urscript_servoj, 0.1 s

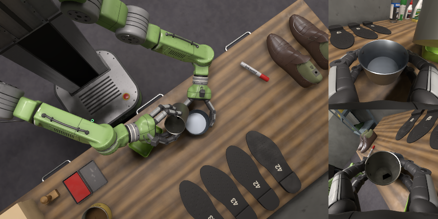R joints -32 -23 77 30 69 -48 72, 485 223 969, 30 84 -45, 66 -53 -54, 61, tips 19 -40 146, 18 38 146, -18 39 146, -18 -40 146. L joints 45 0 33 27 105 -92 0, 528 302 835, 73 -62 -29, -64 -77 0, 91, tips 18 54 146, 18 -53 146, -18 -51 147, -18 51 146. Torso joints 796. Camera 529 150 1887, -11 7 -99, 59 81 0
servoj([-0.5669, -0.4071, 1.3362, 0.5223, 1.2012, -0.8337, 1.2517]) # right
rq_move(131) # right
set_thumb([0.019, -0.040, 0.146]) # right
set_index([0.018, 0.038, 0.146]) # right
set_middle([-0.018, 0.039, 0.146]) # right
set_ring([-0.018, -0.040, 0.146]) # right
servoj([0.7769, -0.0014, 0.5764, 0.4764, 1.8324, -1.6064, -0.0010]) # left
rq_move(71) # left
set_thumb([0.018, 0.054, 0.146]) # left
set_index([0.018, -0.053, 0.146]) # left
set_middle([-0.018, -0.051, 0.147]) # left
set_ring([-0.018, 0.051, 0.146]) # left
set_torso([0.796])

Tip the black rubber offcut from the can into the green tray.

servoj([-0.4654, -0.6084, 1.3419, 0.6230, 1.5784, -0.8644, 1.3534]) # right
rq_move(161) # right
set_thumb([0.018, -0.030, 0.145]) # right
set_index([0.018, 0.022, 0.144]) # right
set_middle([-0.018, 0.023, 0.144]) # right
set_ring([-0.018, -0.024, 0.144]) # right
servoj([0.7770, 0.0028, 0.5729, 0.4735, 1.8328, -1.6054, -0.0022]) # left
rq_move(101) # left
set_thumb([0.018, 0.044, 0.147]) # left
set_index([0.018, -0.035, 0.146]) # left
set_middle([-0.018, -0.035, 0.147]) # left
set_ring([-0.018, 0.036, 0.147]) # left
